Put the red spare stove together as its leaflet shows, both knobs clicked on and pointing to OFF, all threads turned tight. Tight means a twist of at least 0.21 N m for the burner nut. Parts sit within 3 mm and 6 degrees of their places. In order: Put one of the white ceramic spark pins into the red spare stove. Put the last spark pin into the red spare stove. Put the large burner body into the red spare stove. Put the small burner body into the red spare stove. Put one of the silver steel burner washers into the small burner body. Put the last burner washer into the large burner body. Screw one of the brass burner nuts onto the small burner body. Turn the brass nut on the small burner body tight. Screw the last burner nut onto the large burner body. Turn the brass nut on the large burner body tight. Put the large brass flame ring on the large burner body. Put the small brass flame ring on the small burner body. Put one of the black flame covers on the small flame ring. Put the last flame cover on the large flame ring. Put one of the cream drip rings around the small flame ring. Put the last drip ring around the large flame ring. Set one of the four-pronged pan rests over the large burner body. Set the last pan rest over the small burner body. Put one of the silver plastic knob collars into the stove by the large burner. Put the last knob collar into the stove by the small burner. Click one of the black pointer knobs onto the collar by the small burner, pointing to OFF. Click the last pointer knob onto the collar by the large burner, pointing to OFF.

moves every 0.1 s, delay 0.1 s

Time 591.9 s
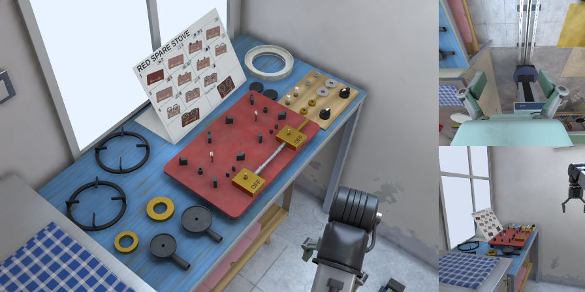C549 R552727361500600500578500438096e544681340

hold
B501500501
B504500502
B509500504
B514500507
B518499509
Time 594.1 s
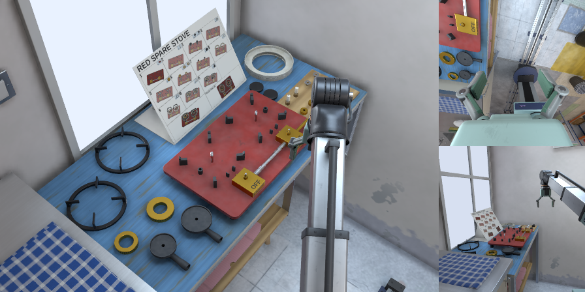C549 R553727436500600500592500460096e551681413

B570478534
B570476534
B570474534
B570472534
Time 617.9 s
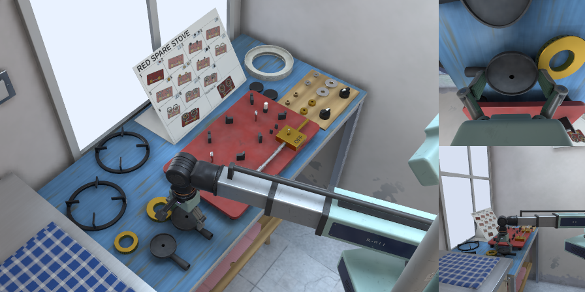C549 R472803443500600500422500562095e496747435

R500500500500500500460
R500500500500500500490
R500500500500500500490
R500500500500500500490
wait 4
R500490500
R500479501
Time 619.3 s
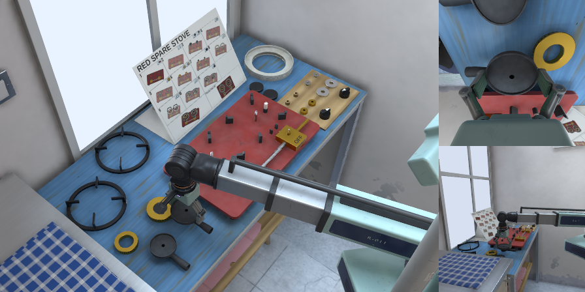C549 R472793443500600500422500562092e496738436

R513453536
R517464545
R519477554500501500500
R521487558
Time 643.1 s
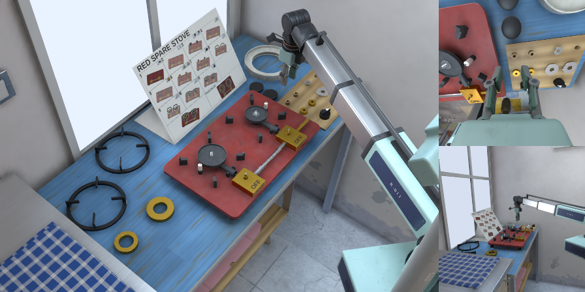C549 R558776570500600500569500572037e566724545

R543509547
R541515545
R536523540
R531531534
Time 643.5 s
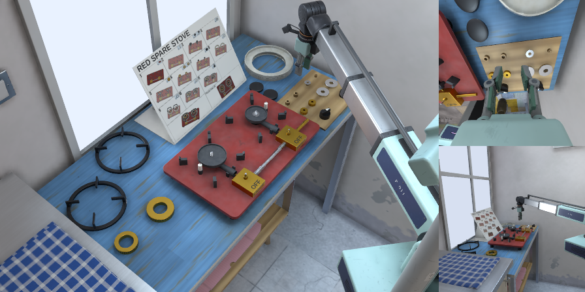C549 R573780586500600500569500572037e579726561

R522533524
R513530514
R505520505
hold
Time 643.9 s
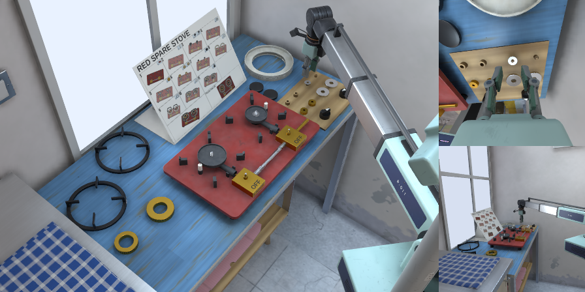C549 R580790594500600500569500572037e586735570

R500503500
hold
hold
R500510500
R500520500
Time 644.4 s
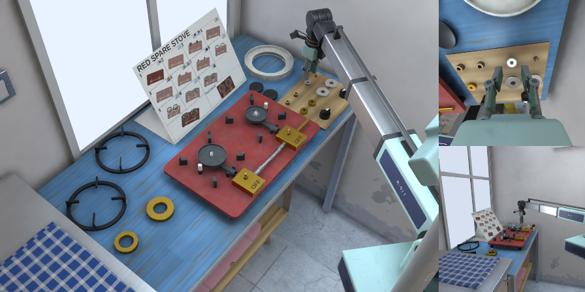C549 R580792594500600500569500572037e587737570

R500527500
R500525500
R500517500
hold
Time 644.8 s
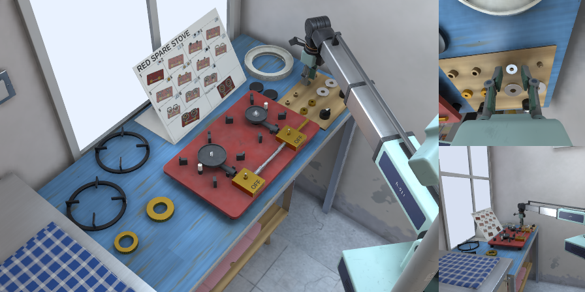C549 R580800594500600500569500572037e587744570

R500502500
hold
R500500500500500500463
R500500500
hold
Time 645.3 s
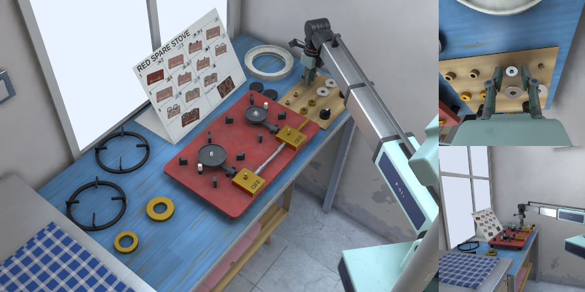C549 R580801594500600500569500572034e587746570

hold
hold
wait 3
R500490500
R499478499
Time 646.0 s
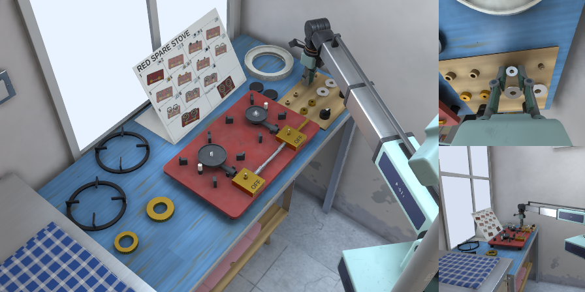C549 R580801594500600500569500572023e587746570

R496463496
R492453491
R485449482
R478450474
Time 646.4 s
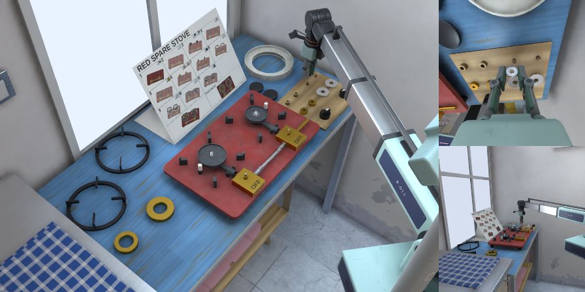C549 R578789592500600500569500572023e586736569

R470459465
R465468459
R461478454
R459486452
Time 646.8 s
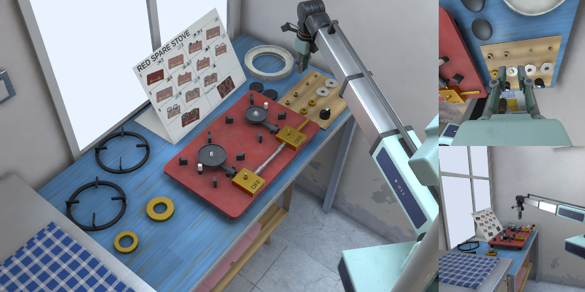C549 R568775580500600500569500572023e578723559

R458493451
R458497451
R458499451
R457500451
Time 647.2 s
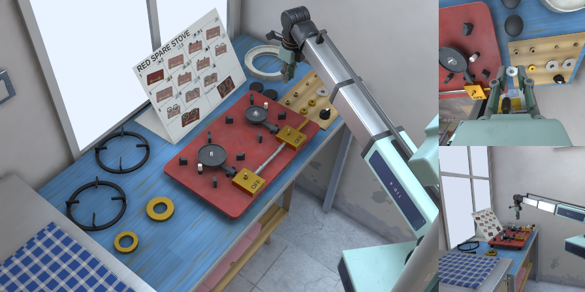C549 R553772564500600500569499572023e565720543

R457500451
R457500451
R458500451
R458500450
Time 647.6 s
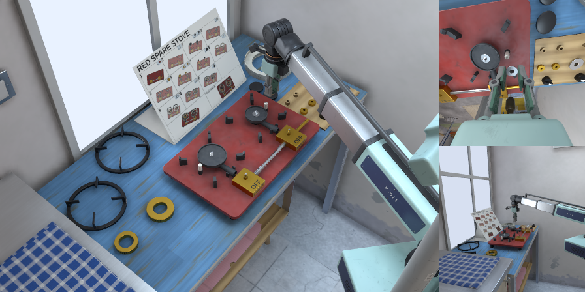C549 R538772547500600500569499572023e553720528

R458500450
R457500450
R457500451
R457500451
